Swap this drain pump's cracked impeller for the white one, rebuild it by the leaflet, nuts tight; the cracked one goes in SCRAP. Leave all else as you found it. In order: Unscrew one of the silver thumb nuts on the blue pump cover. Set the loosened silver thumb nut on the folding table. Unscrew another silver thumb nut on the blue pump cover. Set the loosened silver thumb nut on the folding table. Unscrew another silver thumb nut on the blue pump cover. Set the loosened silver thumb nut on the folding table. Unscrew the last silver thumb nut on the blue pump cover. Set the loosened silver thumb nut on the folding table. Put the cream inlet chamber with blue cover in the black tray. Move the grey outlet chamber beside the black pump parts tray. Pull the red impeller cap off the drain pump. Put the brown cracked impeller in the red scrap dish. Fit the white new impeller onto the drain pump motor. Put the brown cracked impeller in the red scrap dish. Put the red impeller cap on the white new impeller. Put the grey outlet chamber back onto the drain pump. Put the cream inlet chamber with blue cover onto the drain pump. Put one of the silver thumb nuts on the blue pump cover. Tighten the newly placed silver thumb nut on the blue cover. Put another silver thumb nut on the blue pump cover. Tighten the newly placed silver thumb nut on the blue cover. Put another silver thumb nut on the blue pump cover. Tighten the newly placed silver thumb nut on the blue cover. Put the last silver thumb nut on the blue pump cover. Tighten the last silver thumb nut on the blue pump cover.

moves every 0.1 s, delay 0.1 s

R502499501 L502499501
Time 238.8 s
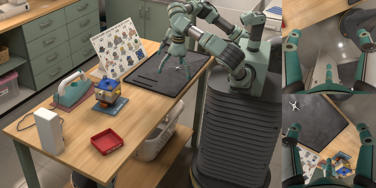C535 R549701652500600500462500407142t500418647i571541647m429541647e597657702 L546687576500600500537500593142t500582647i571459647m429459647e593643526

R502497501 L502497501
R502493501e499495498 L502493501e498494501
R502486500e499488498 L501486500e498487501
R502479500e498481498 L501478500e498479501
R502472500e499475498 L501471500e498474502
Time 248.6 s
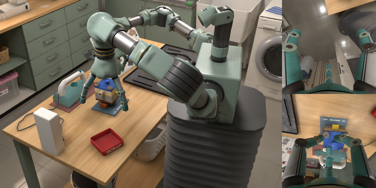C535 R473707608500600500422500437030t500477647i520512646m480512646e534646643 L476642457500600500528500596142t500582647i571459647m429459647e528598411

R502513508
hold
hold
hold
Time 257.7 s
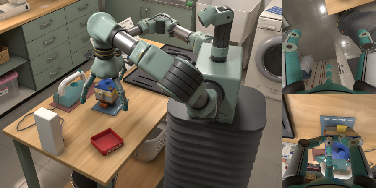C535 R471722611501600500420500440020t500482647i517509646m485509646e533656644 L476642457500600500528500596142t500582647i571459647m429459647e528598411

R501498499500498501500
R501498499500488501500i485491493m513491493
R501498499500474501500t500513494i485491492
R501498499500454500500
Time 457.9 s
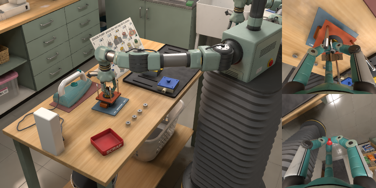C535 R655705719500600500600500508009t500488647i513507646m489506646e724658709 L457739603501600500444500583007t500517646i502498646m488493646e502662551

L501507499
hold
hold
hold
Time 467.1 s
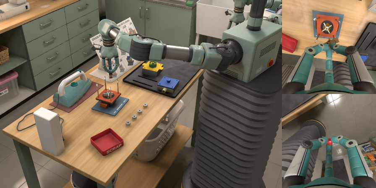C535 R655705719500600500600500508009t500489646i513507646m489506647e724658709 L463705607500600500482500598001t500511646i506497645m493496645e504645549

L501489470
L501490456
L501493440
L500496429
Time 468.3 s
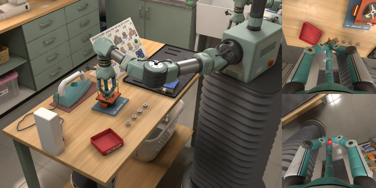C535 R655705719500600500600500508009t500489646i513507646m489506647e724658709 L462707553500600500482500598001t500511646i506497645m493496645e517655509

L501555431i497505498
L501557444
L502558461
L502557476
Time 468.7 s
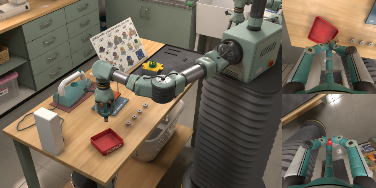C535 R655705719500600500600500508009t500489646i513507646m489506647e724658710 L462723531500600500482500598001t500511646i506497645m493496645e525665499

L502553488
L501546495
L501535498
L501524499t500492496i498504498m503505498
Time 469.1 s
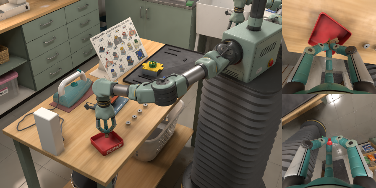C535 R655705719500600500600500508009t500489646i513507646m489506647e724658710 L462740525500600499482501598001t500511646i506497645m493496645e526666498

L502514499t500497498i499501499m501502499
Lt500501500i501500500m499500500
Lt500502500i502499500m498499500
Lt500503500i503498500m497498500
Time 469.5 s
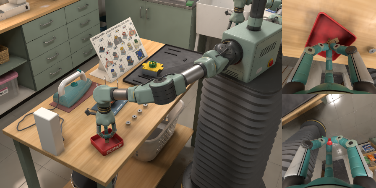C535 R655705719500600500600500508009t500489646i513507646m489506647e724658710 L462747525500600500482500598003t500512646i507496645m492496645e525666500

Rt501505498i489495494 Lt500504500i504498500m496498500
L501498500t500512500i513493501m489493501
Lt500512500i514492501m487493501
Lm489494501
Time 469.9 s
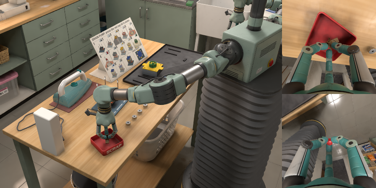C535 R655705719500600500600500508009t500488647i512507646m489506647e724658710 L462747525500600500482500598014t500518646i512493645m488493645e525666500

hold
hold
Lm499499500
hold
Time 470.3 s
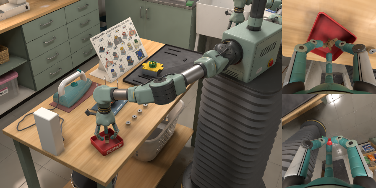C535 R655705719500600500600500508009t500489647i512507646m489506647e724658710 L462747525500600500482500598037t500527646i523487646m477487646e525666500

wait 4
L502498500
hold
hold
L501498500
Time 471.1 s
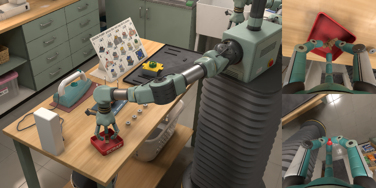C535 R655705719500600500600500508009t500489647i512507646m489506647e724658710 L462747525500600500482500598037t500527646i523487646m477487646e525666499

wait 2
L501494500
L502488500
L502476500
L502465500
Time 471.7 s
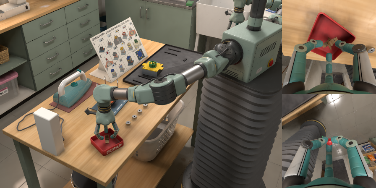C535 R655705719500600500600500508009t500489647i512507646m489506647e724658710 L462745525500600500482500598037t500527646i523487646m477487646e525666499

Rt501505498i490494495 L504453503
L507445508
L516440518
L526438529
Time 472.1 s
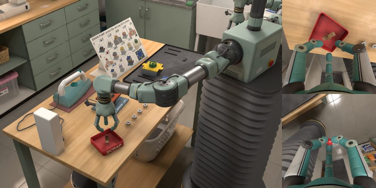C535 R655705719500600500600500508009t500488647i512507646m489506647e724658710 L463732527500600500482500598037t500527646i523487646m477487646e527666497

L537438542
L545442552
L551450558
L553461561
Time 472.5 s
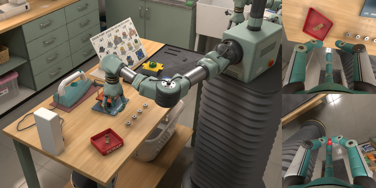C535 R655705719500600500600500508009t500488647i512507646m489506647e724658710 L474713539499600500482500598037t500527646i523487646m477487646e528666495

L554475563
L554486563
L555494563
L554497562
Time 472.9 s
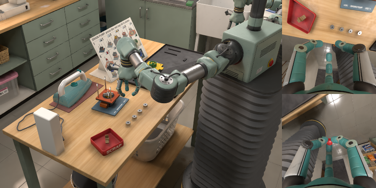C535 R655705719500600500600500508009t500488647i512507646m489506647e724658710 L489706558499600499482500598037t500527646i523487646m477487646e525663499

L551499559
L546499552e479481532
L537499541
L526499528
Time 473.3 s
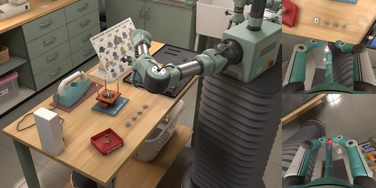C535 R655705719500600500600500508009t500488647i512507646m489506647e724658710 L504705576499600499482501598037t500527646i523487646m477487646e519658507

L516499515501500499500
hold
hold
hold
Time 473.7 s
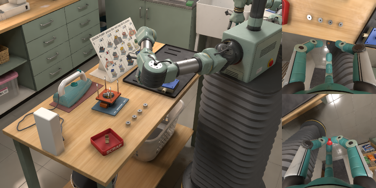C535 R655705719500600500600500508009t500488647i512507646m489506647e724658710 L509705582500600500482500598037t500527646i523487646m477487646e516655512

hold
hold
hold
hold
L500499499
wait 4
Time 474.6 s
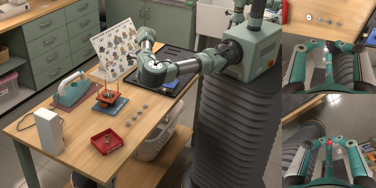C535 R655705719500600500600500508009t500488647i512507646m489506647e724658710 L509705582500600500482500598037t500527646i523487646m477487646e516655512

B501505505
B502515513
L499500498 B503526523
B503536532
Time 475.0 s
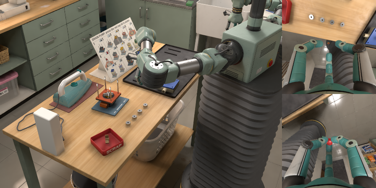C535 R650706718499600500600501510009t500488647i512507646m489506647e720658709 L508705578499600499480500598037t500527646i523487646m477487646e515655509

B504545541
B505554549
B505560554
B505564558
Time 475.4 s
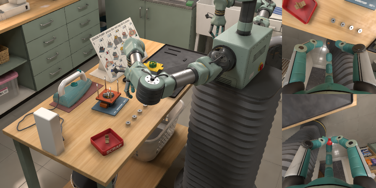C535 R618705705500600500598500522009t500488647i512507646m489506647e692658707 L494706548500600500468500595037t500527646i523487646m477487646e511655484

B505567560
B505568562
Rt501506497m507497497 B505567561
B505564558
